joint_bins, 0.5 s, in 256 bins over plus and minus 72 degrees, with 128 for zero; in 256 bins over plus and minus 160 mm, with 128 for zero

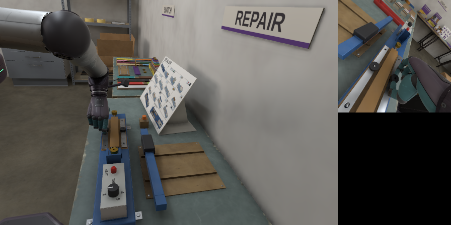R joints 18 91 60 99 79 -98 -6, 447 82 65, 1 -1 -100, 0 -100 1, 10, tips 18 29 106, 18 63 108, 6 45 62, -10 43 56, -22 42 50. Torso joints 832. Base. Camera 497 -621 511, 25 86 -45, 97 -24 8

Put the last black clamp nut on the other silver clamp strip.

128 128 128 128 128 128 128 47 127 120 130 126 138 131 128 128 128 128 128 128 128 128 128 128 128 128 128
